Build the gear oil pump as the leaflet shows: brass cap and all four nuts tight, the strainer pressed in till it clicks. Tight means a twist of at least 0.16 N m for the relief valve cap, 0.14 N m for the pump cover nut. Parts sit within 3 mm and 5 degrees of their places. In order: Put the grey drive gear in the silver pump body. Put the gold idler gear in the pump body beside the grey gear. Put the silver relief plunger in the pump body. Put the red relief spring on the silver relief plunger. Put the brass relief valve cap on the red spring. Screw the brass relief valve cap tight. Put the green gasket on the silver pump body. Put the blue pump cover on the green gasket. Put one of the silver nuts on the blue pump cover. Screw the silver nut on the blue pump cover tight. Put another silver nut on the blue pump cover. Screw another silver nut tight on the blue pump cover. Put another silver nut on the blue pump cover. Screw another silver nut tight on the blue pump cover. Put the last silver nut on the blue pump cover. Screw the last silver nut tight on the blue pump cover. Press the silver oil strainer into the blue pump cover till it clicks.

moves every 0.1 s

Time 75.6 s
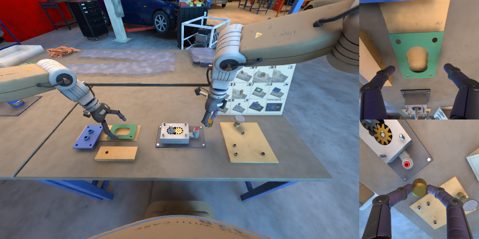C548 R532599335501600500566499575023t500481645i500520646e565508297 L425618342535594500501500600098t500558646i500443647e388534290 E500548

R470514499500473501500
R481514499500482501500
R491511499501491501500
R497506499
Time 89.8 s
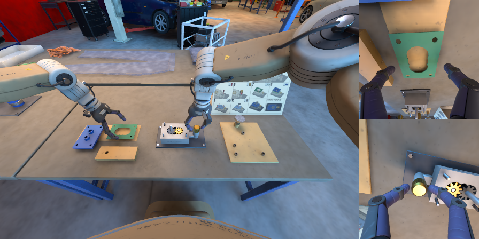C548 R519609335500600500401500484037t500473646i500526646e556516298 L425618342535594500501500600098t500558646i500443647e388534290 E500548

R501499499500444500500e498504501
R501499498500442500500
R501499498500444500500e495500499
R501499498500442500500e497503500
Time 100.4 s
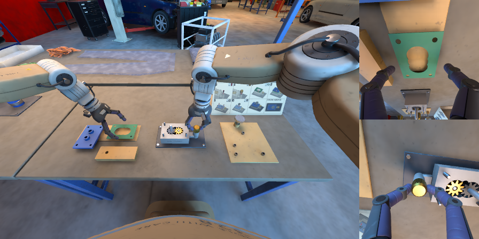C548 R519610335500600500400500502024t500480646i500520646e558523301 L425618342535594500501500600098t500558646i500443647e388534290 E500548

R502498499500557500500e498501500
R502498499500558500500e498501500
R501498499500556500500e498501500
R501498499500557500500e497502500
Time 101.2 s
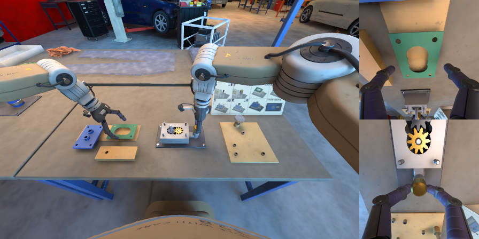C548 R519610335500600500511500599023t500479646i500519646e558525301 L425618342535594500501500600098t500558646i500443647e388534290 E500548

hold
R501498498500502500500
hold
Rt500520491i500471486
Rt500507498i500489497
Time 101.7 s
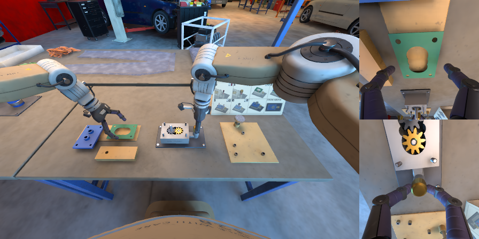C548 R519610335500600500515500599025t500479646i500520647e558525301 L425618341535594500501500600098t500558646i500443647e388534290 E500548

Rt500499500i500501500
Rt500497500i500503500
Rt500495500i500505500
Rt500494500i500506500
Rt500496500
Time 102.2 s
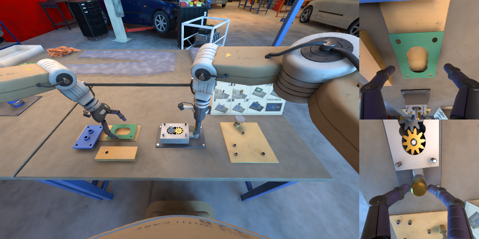C548 R519610335500600500516500599036t500473646i500525647e558525301 L425618342535594500501500600098t500558646i500443647e388534290 E500548

Ri500503500
R501499499500496500500
R501499499500476500500
R501499498500458500500
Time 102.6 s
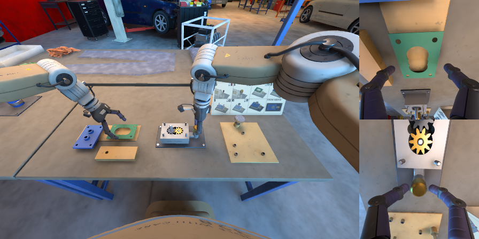C548 R519610335500600500492500600039t500472646i500527647e558525301 L425618341535594500501500600098t500558646i500443647e388534290 E500548

R501498498500468500500
hold
R502499499
R502499498500500501500
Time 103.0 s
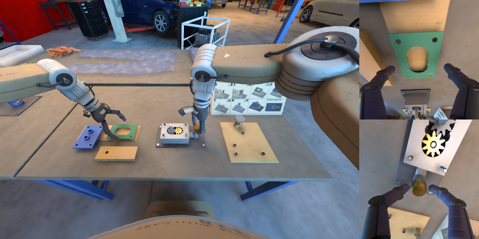C548 R519610335500600500473500596039t500472646i500527647e558523301 L425618342535594500501500600098t500558646i500443647e388534290 E500548

R502499498
hold
Rt500505500i500495500
hold
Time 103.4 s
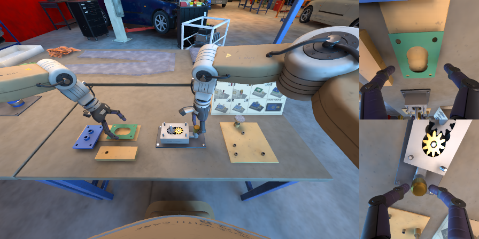C548 R519610335500600500473500596035t500474646i500525647e559523301 L425618342535594500501500600098t500558646i500443647e388534290 E500548

Ri500495500
Rt500505500i500495500
Rt500505500i500495500
Rt500499500i500498500
Rt500509497i500485495
Rt500519492i500471487
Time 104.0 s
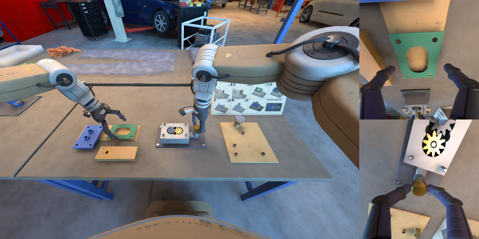C548 R519610335500600500473500596028t500477646i500522647e559523301 L425618342535594500501500600098t500558646i500443647e388534290 E500548

R501499498500504500500t500527487i500462479
R501499498500524500500e496503500
R501498498500542500500t500526488i500462480
R501498498501531500500
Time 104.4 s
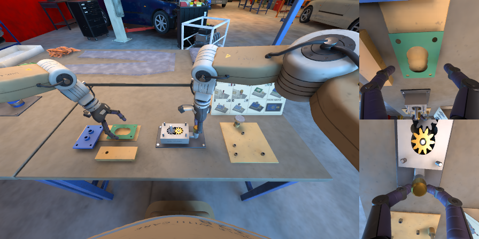C548 R519610335500600500505500600024t500480645i500520646e559525301 L425618342535594500501500600098t500558646i500443647e388534290 E500548

R501498499500512500500
hold
hold
Rt500520492i500471487
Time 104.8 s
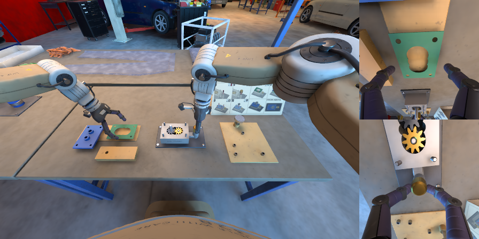C548 R520610335500600500516500599024t500479646i500520646e558526301 L425618342535594500501500600098t500558646i500443647e388534290 E500548

Rt500507498i500489497
Rt500499500i500501500
Rt500497500i500503500
Rt500496500i500505500
R500499498t500495500i500507500
Rt500495500
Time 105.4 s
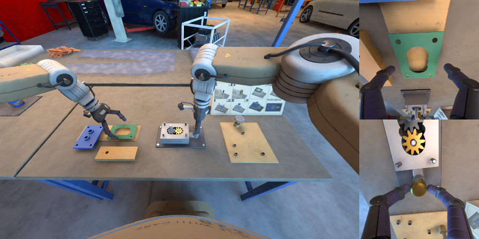C548 R519610336500600500516500599032t500475646i500523647e558526301 L425618342535594500501500600098t500558646i500443647e388534290 E500548

Rt500498500i500503500
R502499498500497500500
R502499498501481500500t500501500
R501499498501463500500
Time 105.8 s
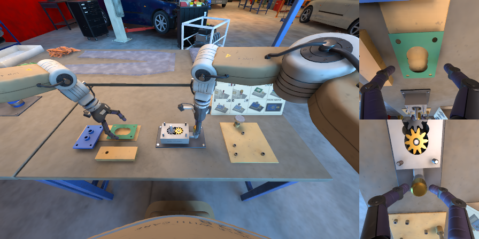C548 R519610335500600500504500600039t500472646i500528647e559525301 L425618342535594500501500600098t500558646i500443647e388534290 E500548

R501498498500455500500
R501498499500453500500e494491497
R501499499500454500500
R501498499500458500500
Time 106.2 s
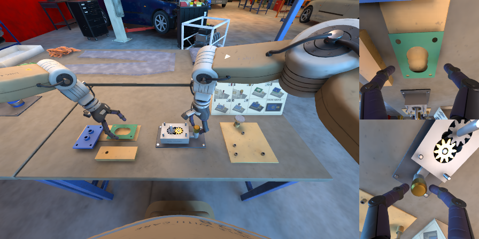C548 R519610335500600500445500584039t500472646i500528647e558521300 L425618342535594500501500600098t500558646i500443647e388534290 E500548

R502498498500475500500
hold
R501499499500499500500
hold
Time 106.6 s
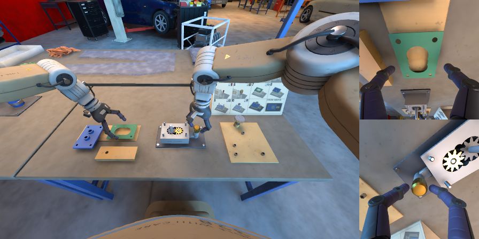C548 R519610335500600500422500563039t500472646i500528647e557520300 L425618342535594500501500600098t500558646i500443647e388534290 E500548

hold
Rt500505500i500495500
hold
Ri500495500
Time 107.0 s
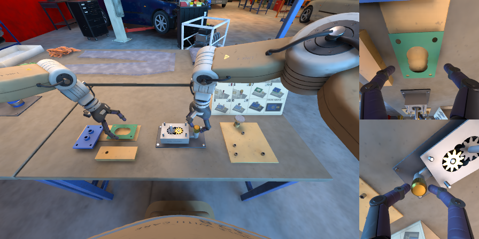C548 R519610335500600500422500563032t500476646i500525647e557520300 L425618342535594500501500600098t500558646i500443647e388534290 E500548

Rt500505500i500495500
Rt500500501i500495500
Rt500501500i500498500
Rt500510496i500484494
Rt500521491i500471486
R501499498500503500500t500527487i500462479
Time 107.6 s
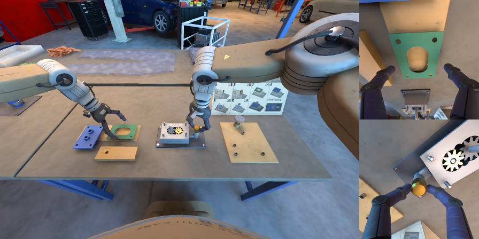C548 R519610335500600500423500564025t500479645i500520646e557520300 L425618341535594500501500600098t500558646i500443647e388534290 E500548

R501499498500519500500
R501498498500536501500t500526488
R501498498500544501500i500464481e501508502
R501498498500547500500
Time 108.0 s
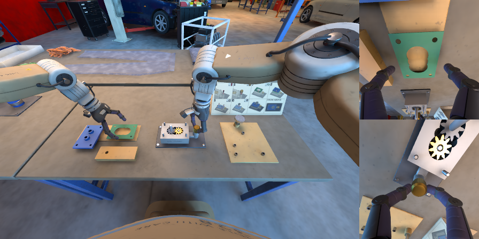C548 R520610335500600500467500594023t500480645i500519646e558522300 L425618341535594500501500600098t500558646i500443647e388534290 E500548

R501498499500547500500
R498499498500542501500
R498499498500527500500
hold
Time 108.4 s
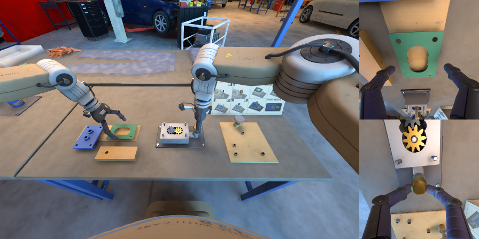C548 R520610335500600500515500599022t500480645i500519646e558526301 L425618342535594500501500600098t500558646i500443647e387534290 E500548

hold
R497498499
Rt500519492i500472487
Rt500507498i500490497 L501501498
Rt500499500i500501500 L501505498
Rt500497500i500503500 L501509498
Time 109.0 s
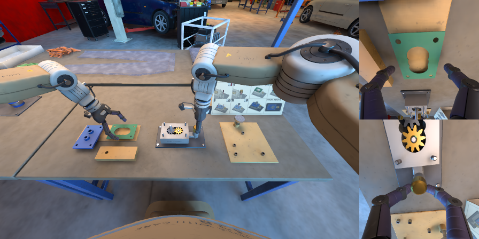C548 R520610335500600500516500599025t500479645i500520646e558526301 L425619341535594500501500600098t500558646i500443647e387535290 E500548

Rt500496500i500505500 L501511498
Rt500493500i500508500 L501508498
Rt500493500i500508500 L501504498
Rt500496500i500505500
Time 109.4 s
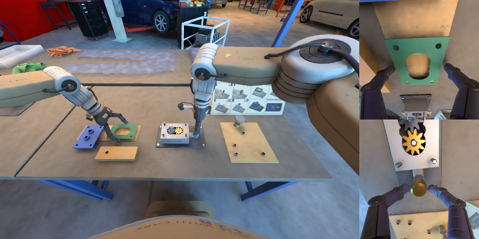C548 R519610335500600500515500599039t500471646i500527646e558526301 L425623341535594500501500600098t500558646i500443647e388537291 E500548

Ri500501500 L501499498
hold
hold
Lt500493500i500504500
hold
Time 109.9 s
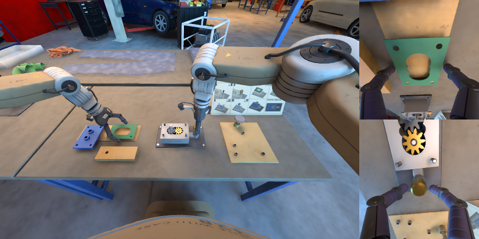C548 R519610335500600500515500599042t500470646i500528646e558526301 L425624341535594500501500600094t500555646i500445647e388537291 E500548

Li500505500
Li500505500
hold
Lt500503500i500501500
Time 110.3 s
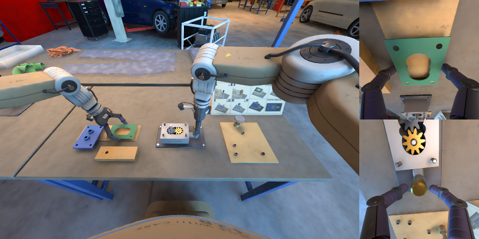C548 R519610335500600500515500599042t500470646i500528646e558526301 L425624341535594500501500600088t500552646i500448647e388537291 E500548

hold
Lt500499500i500502500
Lt500499500i500503500
hold
Lt500499500i500503500
R502496498t500511500i500490500 L501497499t500498500
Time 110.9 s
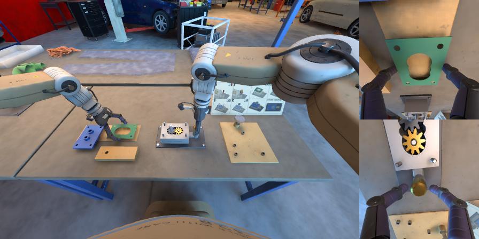C548 R519610335500600500515500599041t500470646i500528646e558526301 L425624341535594500501500600088t500554646i500449646e388537291 E500548

R502491498t500506499i500491498 L502494499
R508485496500494500500t500502500i500497500e506486498 L504487498
R517482492500485500500t500499501i500496501e517478497 L507478498
R529482487500475500500t500507499i500491498e530476496 L512469497
